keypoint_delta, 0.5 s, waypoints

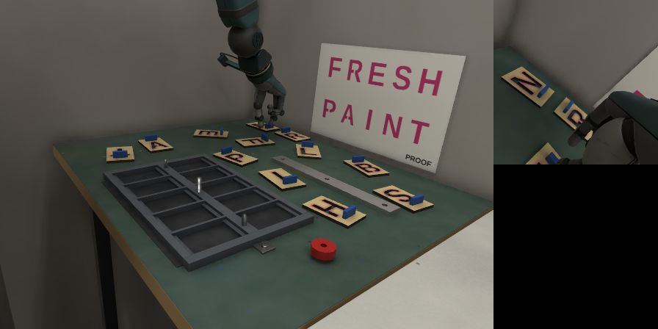R 64 229 911, -7 99 8, 78 0 63, 9, tips 16 30 124, 16 64 125, 6 44 74. Base. Camera 285, 2 36 93, 100 -5 0

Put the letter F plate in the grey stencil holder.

R500531499496499497503500503t500500500i500500500m500500500 B500500500
